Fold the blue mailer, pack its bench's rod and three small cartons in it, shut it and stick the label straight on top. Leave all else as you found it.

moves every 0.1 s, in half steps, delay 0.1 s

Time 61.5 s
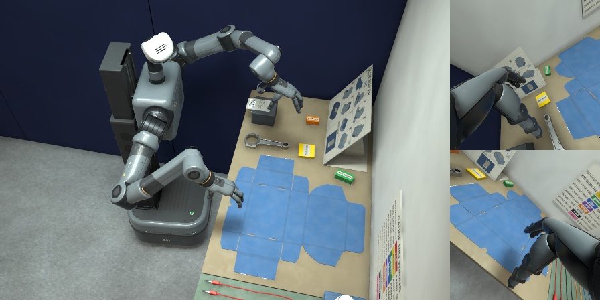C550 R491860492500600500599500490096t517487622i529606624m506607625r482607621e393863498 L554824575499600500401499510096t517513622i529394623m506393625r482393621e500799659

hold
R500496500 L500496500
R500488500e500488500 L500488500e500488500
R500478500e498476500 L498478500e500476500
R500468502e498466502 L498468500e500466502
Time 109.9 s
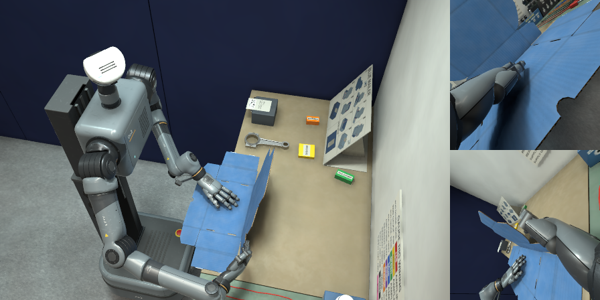C550 R496860441480495598593532520000t558590567i529606624m506607625r482607621e403839426 L479910519519597488420522555029t558397574i533357595m506346600r478356597e408853616

R502502500 Li500500501
Lm500523520
R510506494502504508500 Li500501501m500522519r500501501
R520510484508510520500 Li500501500
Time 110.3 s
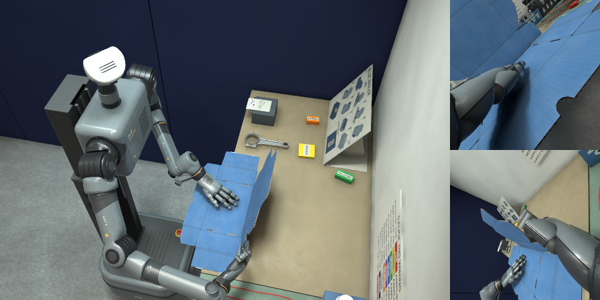C550 R495860441480495598593532520000t558591567i529606624m506607625r482607621e403839426 L479910519519597488420523555029t558397574i533356596m506346601r478355597e408853616

R528514478512514530500 Li500500499
R530516476512514534500 Li500501501m500522519
R530514478510514534500 Lm500523519
R532514480510516532500
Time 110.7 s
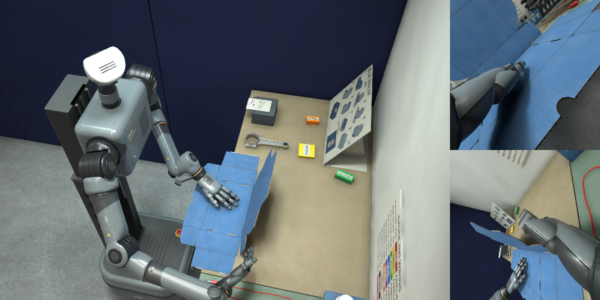C550 R501862436492484598585550515000t558591567i529606624m506607625r482606621e407837425 L479910519519597488420523555029t558397574i533357595m506346601r478356597e408853616

R536516490512516532500
R542520506514514534500
R548520520514514532500 Lm500523520
R550520528512514530500
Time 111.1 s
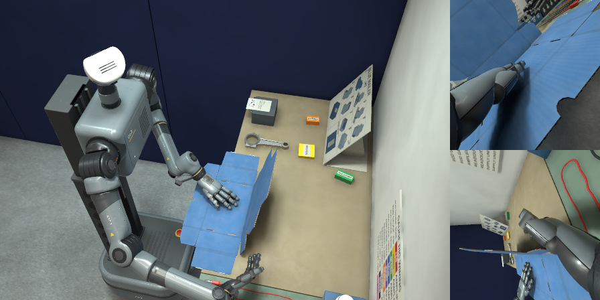C550 R508865435506476597574567512000t558590567i529606624m506607625r482606621e410837426 L479910519519597488420523555028t558397574i533357596m506347601r478356597e408853616

R542518538508510524500 Lm500524520
R530510554504504512500
R522504562e490514508
R520502564e490512508
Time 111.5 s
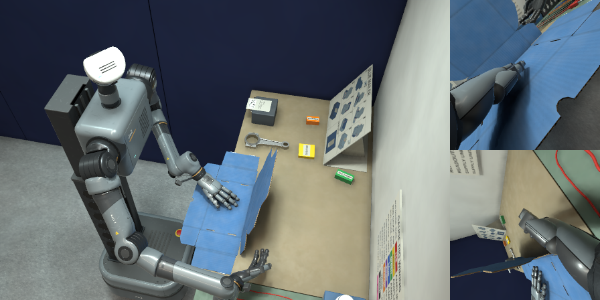C550 R517868444517472595563577512000t558590567i529606624m506607625r482606621e412838429 L479910519519597488420523555028t558397574i533357596m506347601r478356597e408853616

R520502564 Li500501502
R518502564 Lr500501502
R512500560498498498500
R500496552494496488500 Li500500501
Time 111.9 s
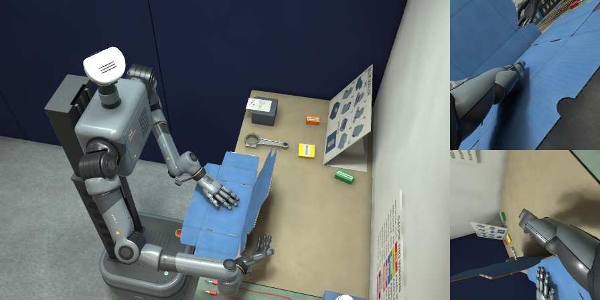C550 R521868458517472595563577512000t558591567i529606624m506607625r482606621e411841431 L479909519519597488420523555028t558397574i533357596m506347601r478356597e408853616

R486494540492492480500 Li500501501m500525520r500503503
R472492522488490472500 Lr501504504
R466490512486488468500 Li500501501
R464494510486486468500 Lr500501500
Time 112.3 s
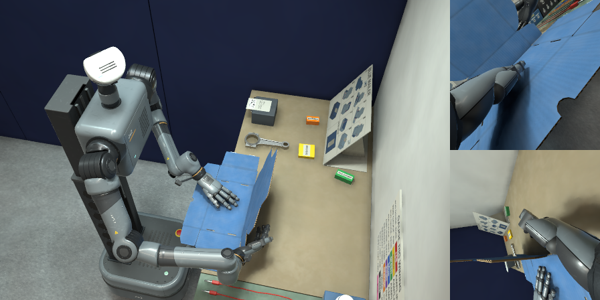C550 R517866467508476597572568511000t558591567i529606624m506607625r482606621e407844433 L479909519519597487420523555027t558397574i533358598m506348602r478357598e408853616

R464496510488486468500 Li500500499r500499499
R464500510490484468500 Lm500523519
R464504512490484468500 Li500499498r500499499
R466506512488484468500 Li500499498
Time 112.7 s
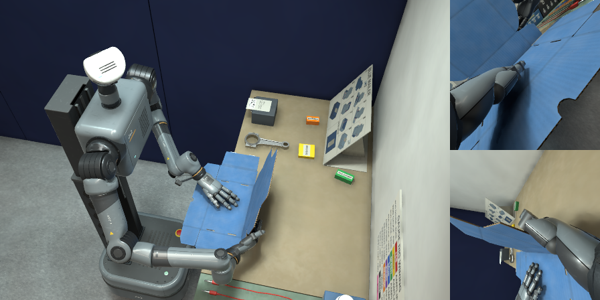C550 R508865469493485599586550514000t558591567i529606624m506607625r482606621e403846434 L479909519519597487420523555027t558397574i533358598m506348602r478356597e408853616

R466510512488484468500t500499500 Li500499498m500523519
R466512510488486468500 Li500499497
R468514510488486468500t499498500 Li500499497
R468518510488486468500t499498500 Li500499497
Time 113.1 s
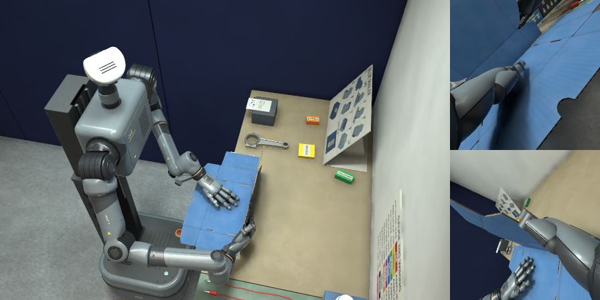C550 R499867471479499598594526520001t559589567i529606624m506607625r482606621e399848436 L479909519519597487420523555028t558397574i533358597m506347601r478356597e408853616

R470522510490486468500t499498500 Li500499496
R472524510492486466500t498499500 Li500498495
R474526508494486466500t496500499 Li500498494
R476526504494486466500t494501499 Li500499499
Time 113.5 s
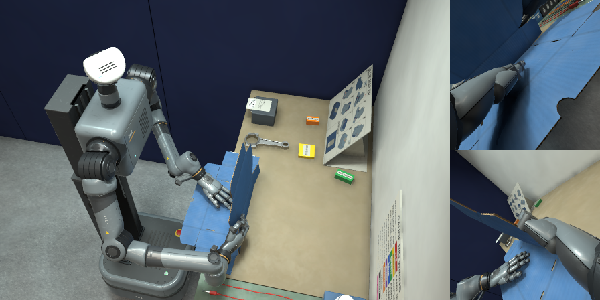C550 R493871473472511595596506528003t558588567i529606624m506607625r482607621e397849438 L479909519519597487420523555028t558397574i533357595m506347601r478356597e408853616

R476526504494486466500t495502499r500500499
R478526504494486466500t501502501r500500499 Li500500501
R480526504492486466500t505502501 Li500502503
R482526504492486468500r500499500
